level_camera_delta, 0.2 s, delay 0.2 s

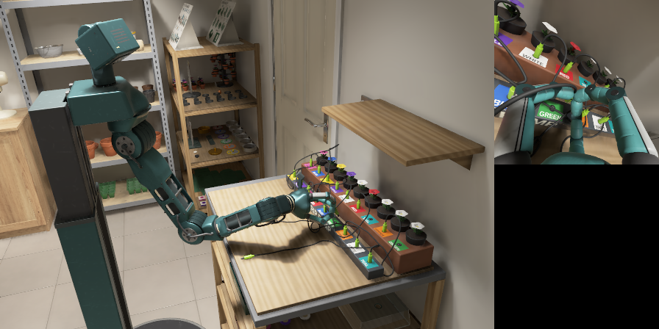R 250 693 1119, 98 18 7, 9 -14 -99, 1, tips 0 -14 137, 2 1 137, -9 5 136. Base. Camera 808, -2 43 90, 100 5 0

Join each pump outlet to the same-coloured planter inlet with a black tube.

R480483494500500500499t500511493i486492488m511494492
